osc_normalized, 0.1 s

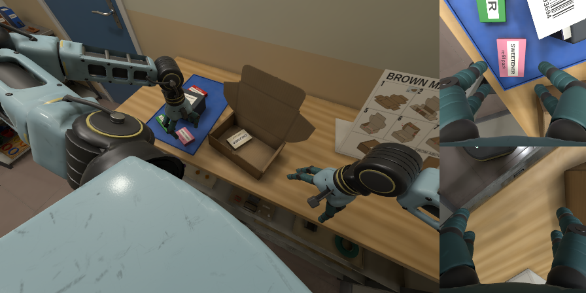R 384 -21 959, 3 13 -99, 23 96 13, 112, tips 18 -66 131, 19 66 131, -19 66 131, -19 -66 131. L 272 432 941, 0 0 -100, 100 -10 0, 67, tips 19 42 131, 19 -41 131, -19 -41 131, -19 41 131. Base. Head 47 57. Camera 100 52 1427, 37 39 -84, 73 -69 0

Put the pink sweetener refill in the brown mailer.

[0.000, 0.000, 0.000, 0.000, 0.000, 0.000, -0.99, 0.000, 0.000, 0.000, 0.000, 0.000, 0.000, 0.000, 0.000, 0.000, 0.000, 0.000, 0.000, -0.002, -0.002, -0.028, 0.000, 0.000, 0.000, -0.21, 0.000, 0.000, 0.000, 0.000, 0.000, 0.000, 0.000, 0.000, 0.000, 0.000, 0.000, 0.000, 0.000, 0.000, 0.000, 0.000, 0.000]
